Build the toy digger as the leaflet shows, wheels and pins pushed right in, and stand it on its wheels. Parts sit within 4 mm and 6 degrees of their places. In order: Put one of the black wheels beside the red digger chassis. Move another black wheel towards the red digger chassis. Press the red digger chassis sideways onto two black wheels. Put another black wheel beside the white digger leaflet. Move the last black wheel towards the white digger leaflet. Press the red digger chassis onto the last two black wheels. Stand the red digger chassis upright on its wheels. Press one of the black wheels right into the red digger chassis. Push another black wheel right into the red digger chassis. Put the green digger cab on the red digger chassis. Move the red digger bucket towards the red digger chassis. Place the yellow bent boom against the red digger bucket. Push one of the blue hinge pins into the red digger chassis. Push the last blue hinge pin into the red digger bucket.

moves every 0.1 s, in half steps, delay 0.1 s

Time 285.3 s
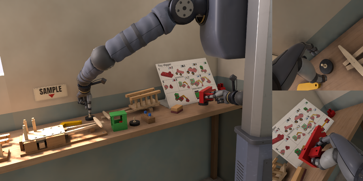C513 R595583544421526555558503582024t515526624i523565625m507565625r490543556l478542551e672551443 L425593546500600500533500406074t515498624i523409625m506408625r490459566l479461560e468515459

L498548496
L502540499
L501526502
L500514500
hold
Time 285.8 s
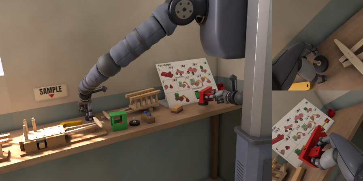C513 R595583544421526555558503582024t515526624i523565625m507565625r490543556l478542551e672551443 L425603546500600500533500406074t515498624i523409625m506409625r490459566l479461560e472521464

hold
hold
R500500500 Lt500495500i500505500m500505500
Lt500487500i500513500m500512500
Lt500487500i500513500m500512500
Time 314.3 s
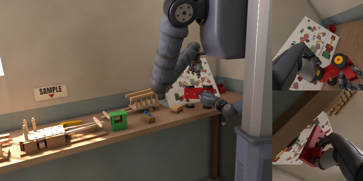C513 R598583556531478592405500532024t515526624i524565625m506565626r490543556l478542551e669555471 L587558568506598516467517407000t521456580i517452625m506457575r490460566l478461560e523548488

hold
R498508501508496493500 L498534501
R499518503515494490500 L496566502500498500500
R499512503511496492500 L496564500
R498502501 L497540499500498500500
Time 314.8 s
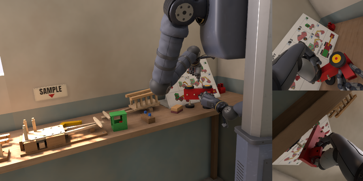C513 R598586557528470591405503530024t515526624i524565625m506565626r490543556l478542551e668555474 L587567568506599516467517407000t521456580i517452625m506457575r490460566l478461560e522550483

L499520498
hold
R500498500501500502500
hold
R500500500
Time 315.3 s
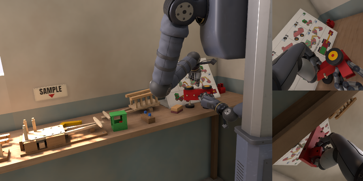C513 R598586557527469591405503530024t515526624i524565625m506565626r490543556l478542551e668555474 L587571568506599516468517407000t521456580i517452625m506457575r490460566l478461560e522550482

hold
hold
R502502499 L500500500
R502504499501500502500 L500502500
R500504500 L500504500
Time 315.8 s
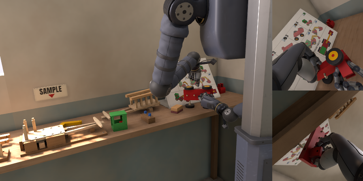C513 R598586557527469591405503530024t515526624i524565625m506565626r490543556l478542551e667555474 L587571568506599516468517407000t521456580i517452625m506457575r490460566l478461560e522550482

R498502501500500500500 L500504500
R499502498499500498500 L500504500
R500502500498500496500 L499504498
R500502500498500492500 L499504498
R500498500497500490500
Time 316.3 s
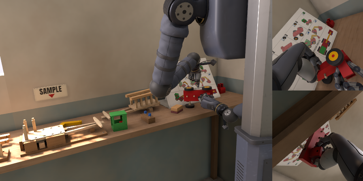C513 R598587557527470591405505530024t515526624i524565625m506565626r490543556l478542551e667555474 L587572568506599516468517407000t521456580i517452625m506457575r490460566l478461560e522550482

hold
hold
hold
R502500499498502501500t504537484i497482493 L500500500
R502502499496502505500 L502502499
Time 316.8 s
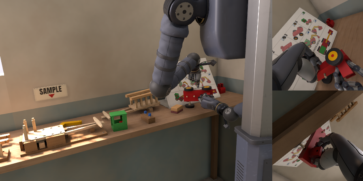C513 R598587557526470592405509530023t516526624i523565625m505565626r490543556l478542551e668555473 L587573568506599516468517407000t521456580i517452625m506457575r490460566l478461560e522550482

R500504500497500506500 L504502498500498500500
R500504500501500506500t504538483i498480493m500480491 L505502497
R502504499503500505500t504539482m500480490
R502504499503500505500t504540482 L502502499
Rt503539483 L502500499
